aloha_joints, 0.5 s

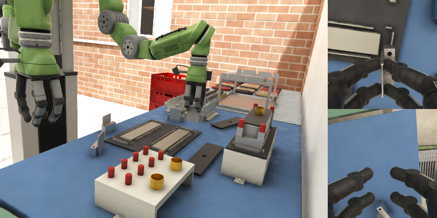R joints 21 -25 72 66 61 -149 -137, 430 -329 141, 0 0 -100, -100 5 0, 20, tips 18 -18 147, 18 18 146, -18 18 146, -18 -18 146. L joints -4 10 36 63 53 -139 -20, 559 162 103, 2 0 -100, -22 98 0, 0, tips 18 6 146, 18 -8 147, -18 -6 146, -18 8 146. Torso joints 818. Base. Camera 937 -609 325, -53 81 -27, 82 57 8
[-0.077, 0.177, 0.626, 1.106, 0.923, -2.425, -0.348, 0.00, 0.018, 0.006, 0.146, 0.018, -0.008, 0.147, -0.018, -0.006, 0.146, -0.018, 0.008, 0.146, 0.361, -0.438, 1.264, 1.156, 1.069, -2.606, -2.388, 0.16, 0.018, -0.018, 0.147, 0.018, 0.018, 0.146, -0.018, 0.018, 0.146, -0.018, -0.018, 0.146, 0.818, 0.000, 0.000, 0.000]

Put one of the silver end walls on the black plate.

[-0.098, 0.115, 0.591, 1.172, 0.905, -2.399, -0.450, 0.00, 0.018, -0.009, 0.138, 0.018, 0.017, 0.133, -0.018, 0.016, 0.134, -0.018, -0.013, 0.135, 0.360, -0.447, 1.283, 1.143, 1.059, -2.594, -2.398, 0.16, 0.018, -0.018, 0.147, 0.018, 0.018, 0.147, -0.018, 0.018, 0.147, -0.018, -0.018, 0.147, 0.817, 0.000, 0.000, 0.000]
